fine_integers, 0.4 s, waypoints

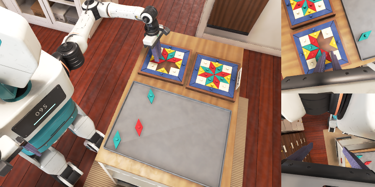R 213 -181 226, 0 0 -100, 0 100 0, 128. L 271 594 70, 26 3 -97, 9 -100 0, 22. Base. Camera 599 -67 936, -28 42 -86, 83 56 1
21270,-18070,22618,-4,-31415,2,12800,27145,59371,6959,-30984,-1460,-4050,2158,0,0,0

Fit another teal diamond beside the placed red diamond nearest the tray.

21277,-18107,22620,0,-31415,-6,12800,33095,45577,8375,-31056,5888,-4042,3558,-4,1,0
